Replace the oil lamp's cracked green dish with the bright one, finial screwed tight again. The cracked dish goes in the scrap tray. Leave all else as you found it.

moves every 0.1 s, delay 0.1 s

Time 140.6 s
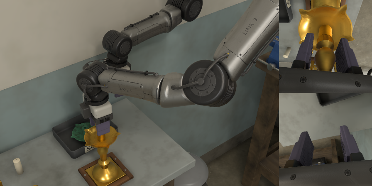C537 R476694506492600495450500587048e538641565 L467690454500600500557500418040e538625419

L500500501500443500500
L500500501500444500500
L500500500499443500500e508509516
L500500500499443500500
L500500499500443500500
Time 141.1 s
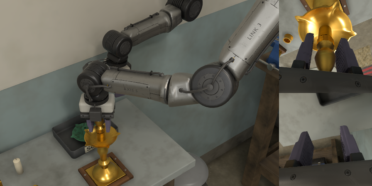C537 R476694506492600495450500587048e538641565 L467690455500600500600500506040e543630428

L500500500500444500500
L500500501500443500500e506506521
L500500501500447500500
L500500500500466500500
L500500500500487500500
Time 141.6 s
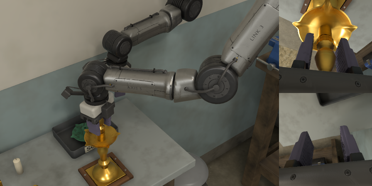C537 R476694506492600495450500587048e538641565 L467690455500600500548500588040e546634438

hold
L500500499499500500460
hold
hold
hold
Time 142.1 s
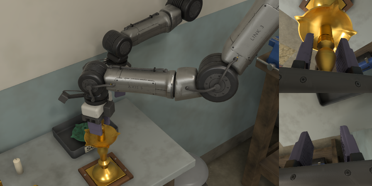C537 R476694506492600495450500587048e538641565 L467690455500600500538500593039e547634440

hold
L500500500
hold
hold
L500500500500523500500
L500500500500546500500e495496480
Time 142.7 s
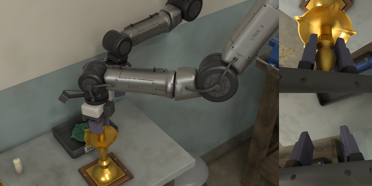C537 R476694506492600495450500587048e538641565 L467690455500600500540500592029e546634440

L500500500500557500500
L500500500500557500500
L500500500500558500500e492491478
L500500500500558500500
L500501500500558500500
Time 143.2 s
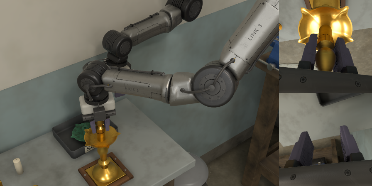C537 R476694506492600495450500587048e538641565 L467690455500600500599500514029e543631429

L500501500500558500500e490489481
L500501500500558500500
L500501500500557500500
L500501500500557500500
L500501500500558500500e489486486
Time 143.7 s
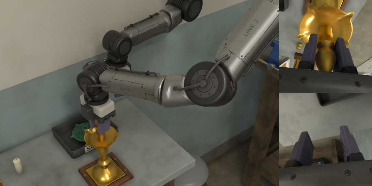C537 R476694506492600495450500587048e538641565 L467690455500600500563500422029e539626420

L500501500500558500500
L500501500500558500500
L500501500500558500500
L500501500500557500500
L500501500500557500500e488486492
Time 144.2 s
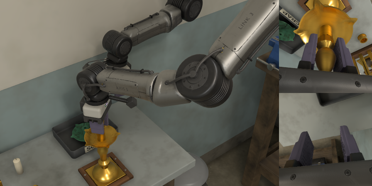C537 R476694506492600495450500587048e538641565 L467690455500600500465500406029e533619414

L500501500500558500500
L500501500500558500500
L500501500500558500500
L500501500500558500500
L500501500500558500500e489486497
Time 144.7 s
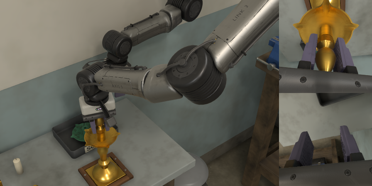C537 R476694506492600495450500587048e538641565 L467690455500600501402500482029e528612411

L500501500499558500500
L500501500499557501500
L500501500500557500500
L500501500500556500500
L500501500500548500500
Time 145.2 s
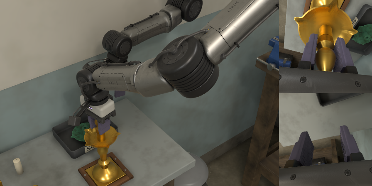C537 R476694506492600495450500587048e538641565 L467690455500600500434500575029e523606409

L500501500500539500500e494491500
L500501500500532500500
L500501500500527500500
L500501500500523500500
L501501500500519500500
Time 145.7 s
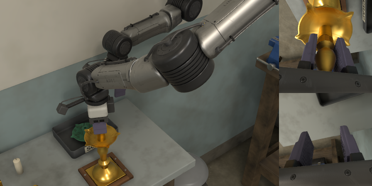C537 R476694506492600495450500587048e538641565 L467690455500600500489500599029e520602409

L501501500500515500500
L501500500500511500500
L500500500500507500500
hold
hold
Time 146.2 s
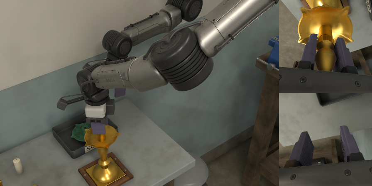C537 R476694506492600495450500587048e538641565 L467690455500600500508500600029e520601409

L500500500500501500521
hold
hold
hold
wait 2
L500498501
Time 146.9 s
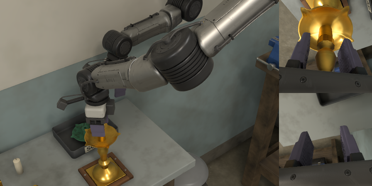C537 R476694506492600495450500587048e538641565 L467690454500600500509500600050e520602409

L500486500
L500472500
L499460499
L502455498e496472478
L512458492500496500500e502473472
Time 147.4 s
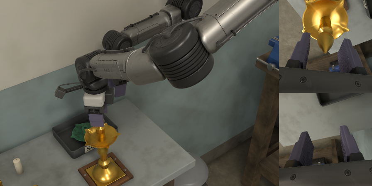C537 R476694506492600495450500587048e538641565 L467678455500600500509500600050e519596404

L524467483500492500500e512479465
L536478476501487500500e522487460
L540485473501483499500
L536490477500484499500
L526493483500488500500
